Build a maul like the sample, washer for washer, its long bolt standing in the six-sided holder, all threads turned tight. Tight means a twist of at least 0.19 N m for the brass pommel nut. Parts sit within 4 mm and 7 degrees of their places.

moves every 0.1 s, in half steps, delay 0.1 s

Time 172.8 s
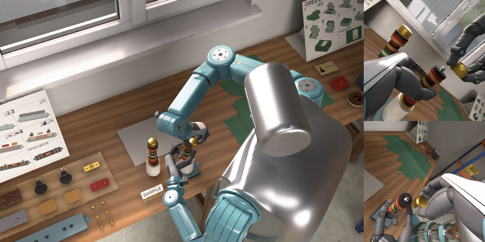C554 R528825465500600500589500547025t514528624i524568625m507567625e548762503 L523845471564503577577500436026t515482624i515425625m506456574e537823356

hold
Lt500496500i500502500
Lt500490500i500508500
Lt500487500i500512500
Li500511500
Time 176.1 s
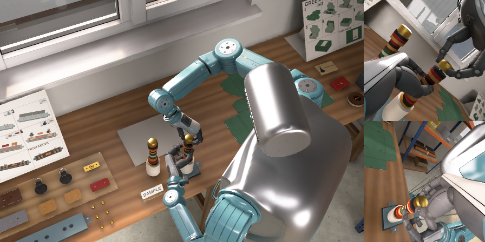C554 R523829472500600500586500450024t514528624i523568625m506566624e558761514 L523845471564504577577500436011t515471624i515434625m506455563e537823356

R499502502500614500500e576502556
R501502503500614500500t505529489i498482495m499487495
R501502503501614503500
R501502503501616503500t505527490i498483495e595492544
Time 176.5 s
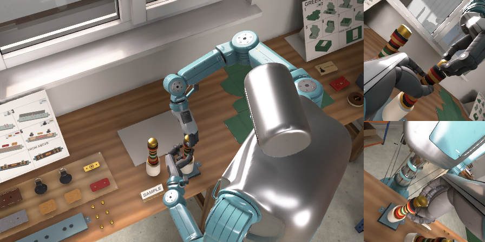C554 R523829472500600501521501402023t515528624i524568625m506565624e575761525 L523845471564504577577500436011t515471624i515434625m506455563e537823356

R502502504499612502500t505526491m500489496
R502502504499600502500t504524491i497484495m500490496
R502502501502588501500t504523492m501491496
R503502499502580501500t503522493i497485496
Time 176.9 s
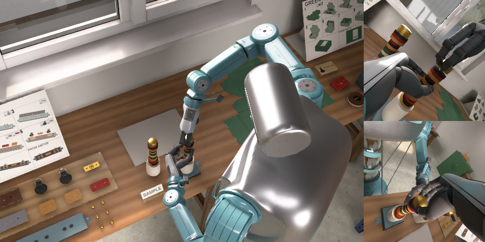C554 R523829473500600501449501414023t515528624i524568625m506565624e590758530 L523845471564504577577500436011t515471624i515434625m506455563e537823356

R503502499499576502500m500492497e546526503
R503502499499578502500t503523493m500491497e548562495
R503502499500578500500e542578486
R500502500500570500500
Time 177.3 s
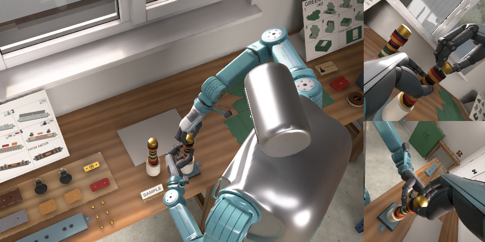C554 R524829473500600500411501454024t514528624i523567625m506565624e599768530 L523845471564504577577500436011t515471624i515434625m506455563e537823356

R500502500499556502500
R500502500501530503500
R500502500502510501500t504522493i498486496m500492497
hold
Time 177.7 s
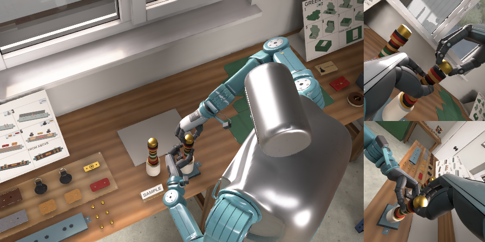C554 R524829473499600500402499478024t514528624i523567625m506565624e600773528 L523845471564504577577500436011t515471624i515434625m506455563e537823356

Rt504521493
Rt503514496i499491498m500495498
R500502500500496500500t501503500i500498500m500499500
R500502500500486500500t500499500i500501500m500501500
R500502500501466498500t500499500i500501500m500502500
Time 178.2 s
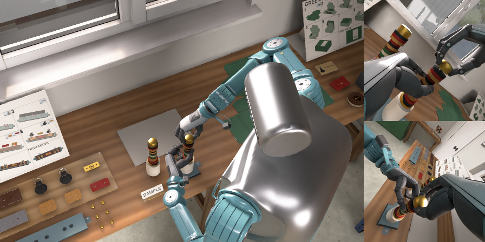C554 R524829473499600501403500476026t515526624i524568626m506566625e600772529 L523845471564504577577500436011t515471624i515434625m506455563e537823356

R499502497501446498500t499499500i499502500m500502500
R499502497498430499500t500498500i500502500m500503500
R498500499498422499500t500494500i500506500m500506500
R497498501500418500500t500494500i500505500m500507500
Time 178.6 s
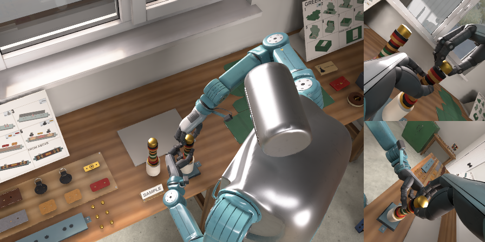C554 R524829472500600501421501439031t515524624i524571626m506569625e597766530 L523845471564504577577500436011t515471624i515434625m506455563e537823356

R498498499500416500500i500502500m500505501
R499500497500410500500t500499500m500501501
R499498497500404500500
R500498496498400499500m500499500
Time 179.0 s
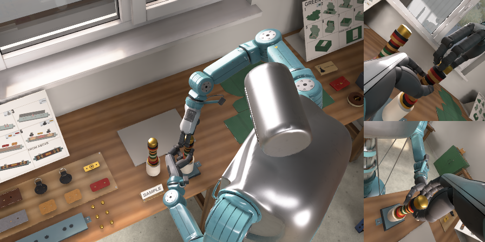C554 R523829472500600501472501404040t515519624i524574626m506574626e586766528 L523845471564504577577500436011t515471624i515434625m506455563e537823356

R499500497498398499500e418504469
R499500497500398500500
R501500498502398501500
R501500498503398499500e422492455
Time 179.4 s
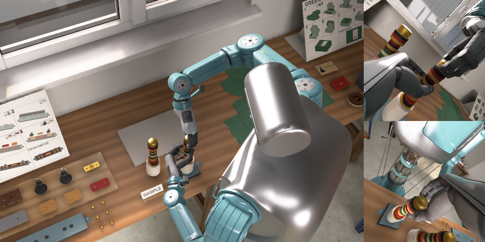C554 R523829472500600500544500410039t515520624i524574626m506574626e569766520 L523845471564504577577500436011t515471624i515434625m506455563e537823356

R500500500503400499500e425478454
R500500500501400498500
R502500501500398500500e445486456
R502500501500398500500e452478460
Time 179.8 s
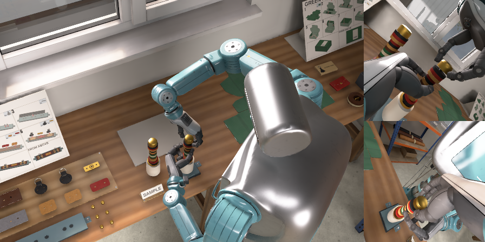C554 R524829472500600500589500454039t515520624i524574626m506574626e558764513 L523845471564504577577500436011t515471624i515434625m506455563e537823356

R502500501502400501500e454462464
R500500500503408499500
R500500500501424498500
R500500500500448500500
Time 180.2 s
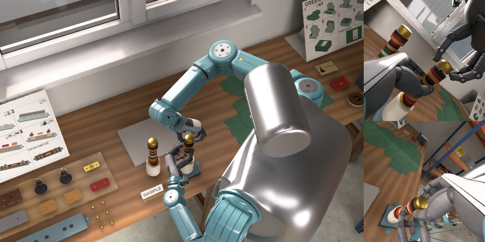C554 R524829472500600501597500525039t515520624i524574626m506574626e549758506 L523845471564504577577500436011t515471624i515434625m506455563e537823356

R500500500500476500500
R500500500500494500500
Re498492499
hold
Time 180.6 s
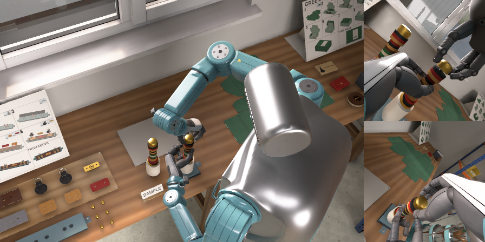C554 R524829472500600501588500547039t515520624i524574626m506574626e548757504 L523845471564504577577500436011t515471624i515434625m506455563e537823356

R500500500
hold
Rt501505500i500494500m500494500
hold
Rt500505500i500493500m500494500
